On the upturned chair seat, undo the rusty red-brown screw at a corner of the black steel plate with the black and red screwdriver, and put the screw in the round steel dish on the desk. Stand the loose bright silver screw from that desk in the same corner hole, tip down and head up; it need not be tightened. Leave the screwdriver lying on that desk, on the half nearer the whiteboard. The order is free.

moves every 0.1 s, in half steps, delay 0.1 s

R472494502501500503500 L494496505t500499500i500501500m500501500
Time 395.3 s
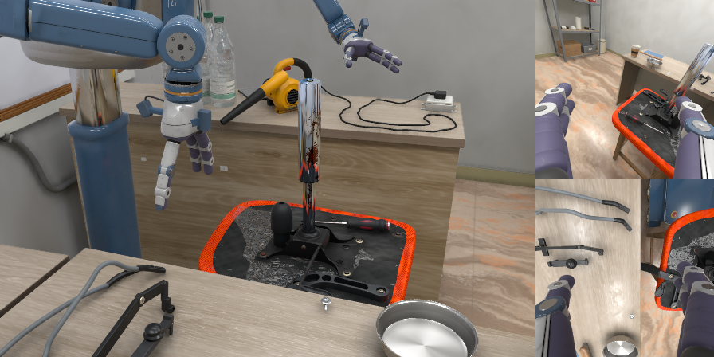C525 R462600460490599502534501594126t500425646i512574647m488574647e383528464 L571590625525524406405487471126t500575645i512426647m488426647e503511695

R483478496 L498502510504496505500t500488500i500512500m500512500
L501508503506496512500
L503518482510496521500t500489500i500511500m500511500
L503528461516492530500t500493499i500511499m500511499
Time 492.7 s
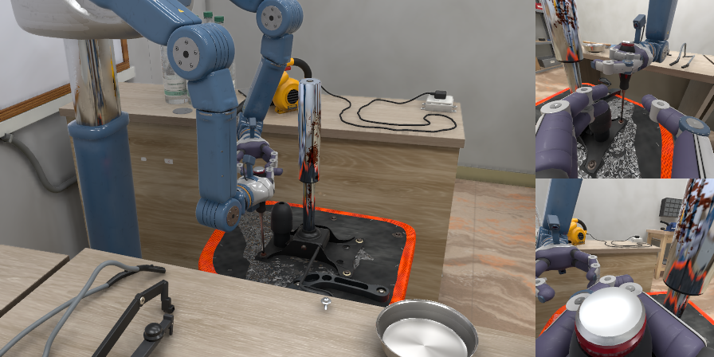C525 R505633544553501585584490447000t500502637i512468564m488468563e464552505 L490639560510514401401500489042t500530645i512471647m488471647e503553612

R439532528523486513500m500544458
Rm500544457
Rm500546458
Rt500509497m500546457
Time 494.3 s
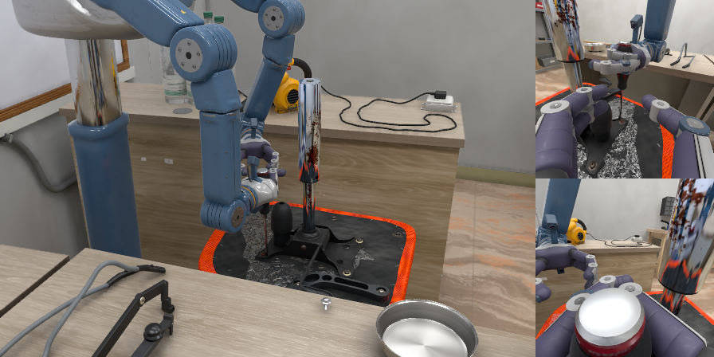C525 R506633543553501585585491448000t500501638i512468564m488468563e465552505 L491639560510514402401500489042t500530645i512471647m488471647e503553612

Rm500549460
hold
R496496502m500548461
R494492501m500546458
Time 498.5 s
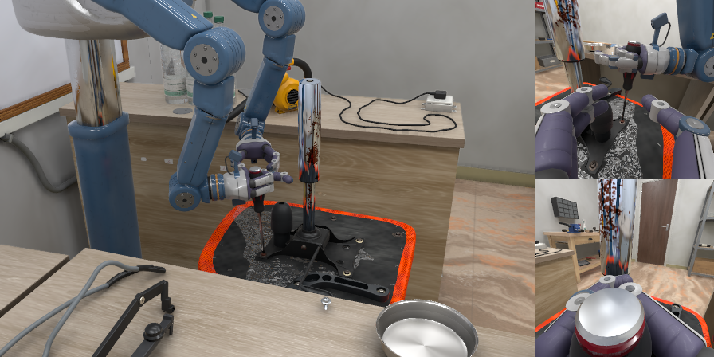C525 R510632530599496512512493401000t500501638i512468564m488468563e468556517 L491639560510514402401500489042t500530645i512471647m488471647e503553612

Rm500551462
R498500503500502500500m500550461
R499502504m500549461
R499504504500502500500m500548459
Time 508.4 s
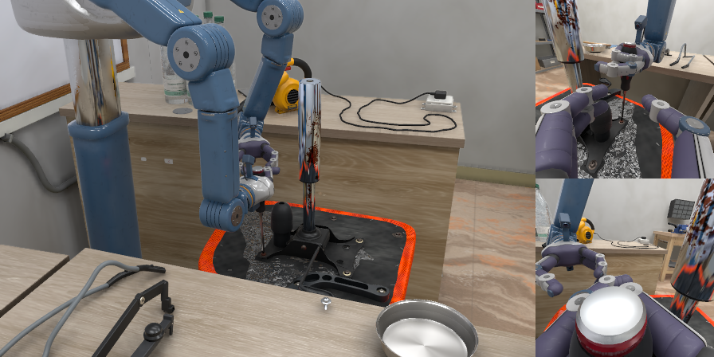C525 R503633545546501589588487455000t500501638i512468564m488468563e464552505 L491638560510513401401500489042t500530645i512471647m488471647e503553612

Rm500546457
Rm500544458
Rm500543456
R501500498500500500500m500546458 L502500497
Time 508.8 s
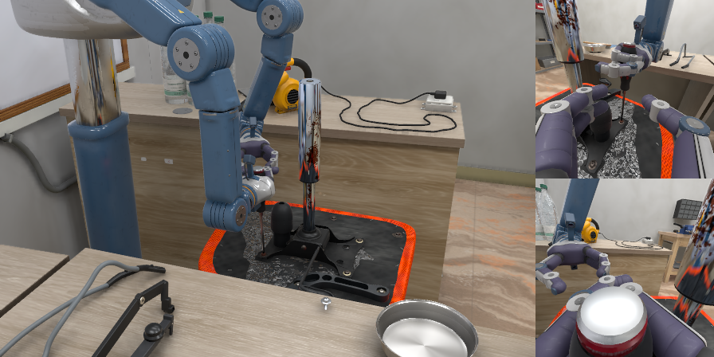C525 R502633546544501590589486457000t500501638i512468564m488468563e464552505 L491638560510513401401500489042t500530645i512471647m488471647e503553612

Rt500507498m500544458
Rt500507498m500544457
Rm500546458
Rt500507497m500546457
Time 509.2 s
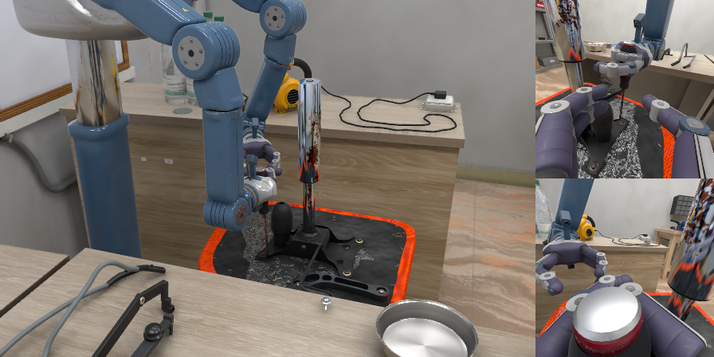C525 R503633545545503589589487456000t500501639i512468564m488468563e465551504 L492638559510514402401500489042t500530645i512471647m488471647e504552612

Rm500544458
Rm500543456
Rm500546458
Rm500544458
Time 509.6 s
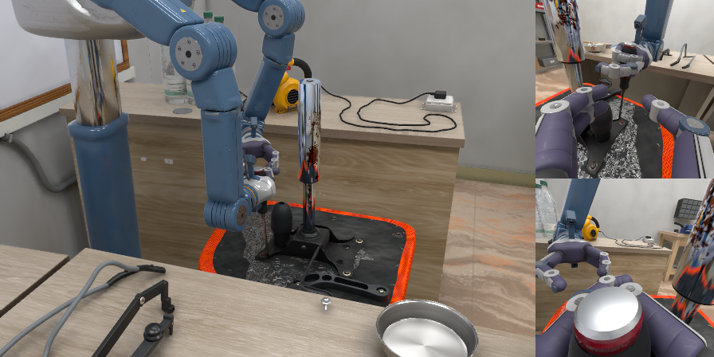C525 R503633545543502590589485457000t500501638i512468564m488468563e465551505 L492638560510514402401500489042t500530645i512471647m488471647e503552612

Rm500544457
Rm500546458
R496494502m500546457
R496492502m500544458
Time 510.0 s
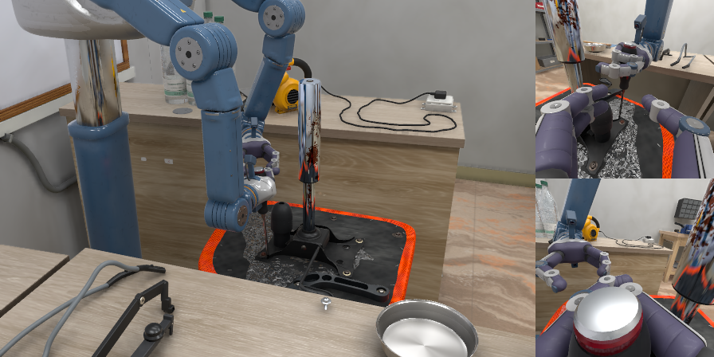C525 R503633545543502590589485458000t500501638i512468564m488468563e465551505 L491638560510514402401500489042t500530645i512471647m488471647e503552612

R498490503505502503500m500543456
R497488505m500546458
R495488504m500545458
R493490503503502502500m500544458
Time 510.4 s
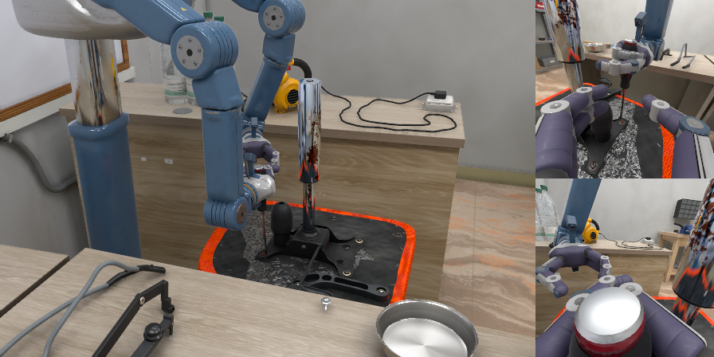C525 R502631546544501590589487457000t500501638i512468564m488468563e465550504 L491638560510514402401500489042t500530645i512471647m488471647e503552612

R492494504503500502500t500507496m500546458
hold
R494498505502500501500m500544458
Rt500506498m500543456
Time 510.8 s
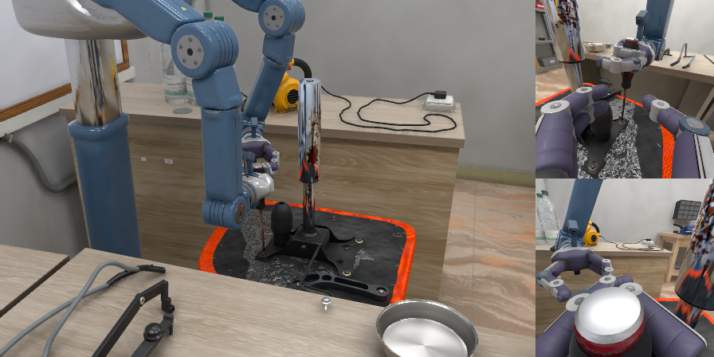C525 R502631546544499590589489456000t500502637i512468564m488468563e465550505 L491638560510514402401500489042t500530645i512471647m488471647e503552612

Rm500546458
Rm500544458
hold
Rm500546458
R496496499m500546457
R495496497m500544458
R496498495m500543456
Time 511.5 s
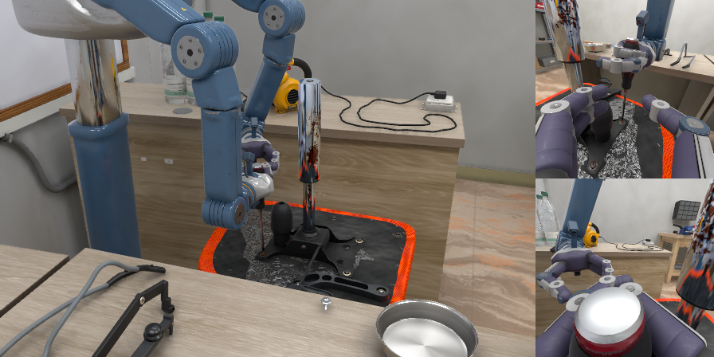C525 R502630546544499590589489456000t500501638i512468564m488468563e465550504 L491638560510514402401500489042t500530645i512471647m488471647e503552612

R496498495m500546458
Rm500545458
R497498501m500544458
R496502502m500547458
